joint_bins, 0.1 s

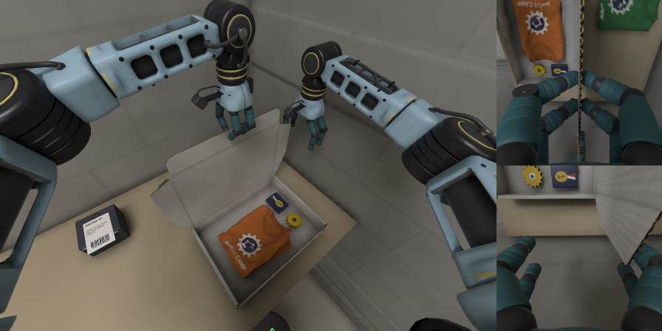R joints 86 27 -75 61 80 -99 -2, 600 -198 280, 1 0 -100, 83 56 0, 96, tips 18 -56 131, 19 56 131, -19 56 131, -19 -56 131. L joints 104 9 -89 68 -79 98 94, 517 7 366, 0 0 -100, 83 56 0, 0, tips 18 7 128, 19 -6 128, -19 -6 128, -19 7 129. Torso joints 780. Base. Head -3 49. Camera 134 -5 677, 66 -3 -75, -5 -100 0

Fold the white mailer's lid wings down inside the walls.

128 132 127 134 130 128 130 218 128 128 128 128 128 128 128 128 128 128 128 128 128 128 128 128 128 128 128 0 128 128 128 128 128 128 128 128 128 128 128 128 128 128 128 128 128 128
